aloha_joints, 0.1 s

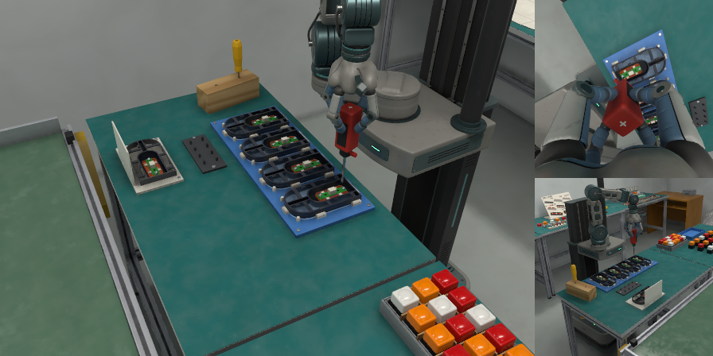R joints 46 -110 -10 121 0 68 136, 295 125 1024, 0 0 -100, 30 -95 0, 36, tips 0 -27 156, 26 0 157, 0 27 156, -28 0 156. Torso joints 581. Base. Camera 936 941 1675, -37 -69 -62, -88 47 -1
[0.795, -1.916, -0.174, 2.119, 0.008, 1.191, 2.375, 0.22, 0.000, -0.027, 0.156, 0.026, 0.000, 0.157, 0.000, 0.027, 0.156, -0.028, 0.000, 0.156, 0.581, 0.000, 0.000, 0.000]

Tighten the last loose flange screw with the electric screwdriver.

[0.795, -1.832, -0.137, 2.062, 0.007, 1.211, 2.352, 0.13, 0.000, -0.007, 0.147, -0.008, -0.009, 0.136, 0.001, 0.001, 0.142, 0.005, -0.009, 0.137, 0.581, 0.000, 0.000, 0.000]
